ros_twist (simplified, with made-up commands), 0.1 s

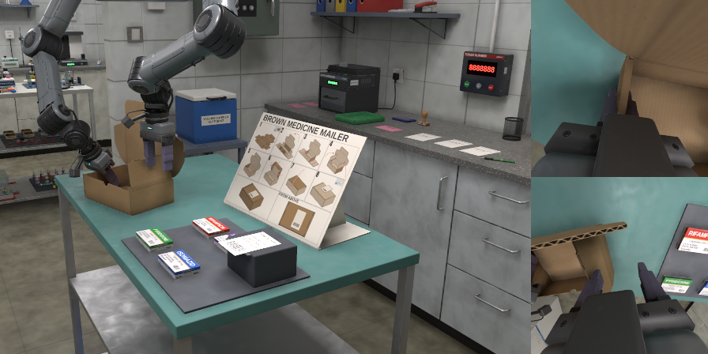R -87 -136 143, 0 0 -100, -7 -100 0, 64. L -44 129 26, 53 -3 -85, -7 -100 0, 13. Base. Camera -1092 -1242 560, 77 56 -29, 59 -81 1

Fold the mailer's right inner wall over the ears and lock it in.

right_twist: {linear: {x: -0.001, y: 0.092, z: -0.046}, angular: {x: 0.00, y: 0.00, z: 0.00}}
right_gripper: {position: 0.064}
left_twist: {linear: {x: 0.000, y: 0.000, z: 0.000}, angular: {x: 0.00, y: 0.00, z: 0.00}}
left_gripper: {position: 0.000}
cmd_vel: {linear: {x: 0.000, y: 0.000}, angular: {z: 0.00}}
